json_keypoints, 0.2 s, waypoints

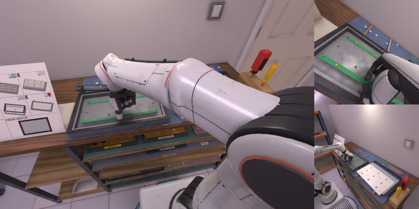R 459 224 27, -26 4 -96, 96 -3 -27, 3, tips 24 49 155, 26 82 157, 9 64 89, -14 61 79, -31 59 72. Base. Head -11 46. Camera 20 141 538, 68 -14 -72, -20 -98 0
{"arm": {"points": [490.8, 219.4, 142.7, 448.2, 224.8, 30.1, 470.2, 224.1, 24.1], "thumb": [24.5, 48.7, 154.6], "index": [26.0, 81.8, 157.2], "middle": [9.2, 63.9, 89.1], "ring": [-14.2, 60.9, 79.5], "little": [-31.2, 59.3, 72.3]}, "base": [0.0, 0.0, 0.000], "head": [-0.200, 0.801]}

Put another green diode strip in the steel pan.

{"arm": {"points": [491.4, 220.1, 137.0, 449.8, 224.7, 24.2, 469.0, 224.1, 18.8], "thumb": [25.4, 57.7, 150.5], "index": [27.6, 73.0, 152.8], "middle": [9.2, 63.3, 89.9], "ring": [-14.4, 61.3, 79.2], "little": [-30.4, 58.6, 73.3]}, "base": [0.0, 0.3, 0.000]}
